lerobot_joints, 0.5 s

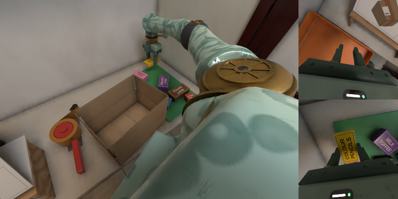R joints 77 65 -79 43 117 -96 -67, 463 -650 87, -2 -1 -100, -96 28 1, 49. L joints -22 67 38 126 100 -100 -128, 389 459 184, 43 -1 -90, 0 -100 1, 32. Torso joints 336. Base. Head -57 50. Camera 108 -64 547, 34 -54 -77, -84 -54 0
{"right_j1.pos": 77.5, "right_j2.pos": 64.5, "right_j3.pos": -78.7, "right_j4.pos": 42.6, "right_j5.pos": 117.1, "right_j6.pos": -96.0, "right_j7.pos": -67.2, "right_grip.pos": 45, "left_j1.pos": -22.3, "left_j2.pos": 67.2, "left_j3.pos": 38.3, "left_j4.pos": 126.4, "left_j5.pos": 99.8, "left_j6.pos": -100.3, "left_j7.pos": -128.1, "left_grip.pos": 29, "t1.pos": 336.2, "forward.pos": 0.0, "left.pos": 0.0, "turn_left.pos": 0.0, "pan.pos": -57.3, "tilt.pos": 50.4}

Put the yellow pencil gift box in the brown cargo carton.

{"right_j1.pos": 77.9, "right_j2.pos": 64.5, "right_j3.pos": -78.6, "right_j4.pos": 42.5, "right_j5.pos": 117.3, "right_j6.pos": -96.9, "right_j7.pos": -66.9, "right_grip.pos": 39, "left_j1.pos": -22.3, "left_j2.pos": 67.2, "left_j3.pos": 38.3, "left_j4.pos": 126.4, "left_j5.pos": 99.8, "left_j6.pos": -100.3, "left_j7.pos": -128.2, "left_grip.pos": 29, "t1.pos": 336.1, "forward.pos": -0.1, "left.pos": 0.6, "turn_left.pos": 0.0, "pan.pos": -57.3, "tilt.pos": 50.4}
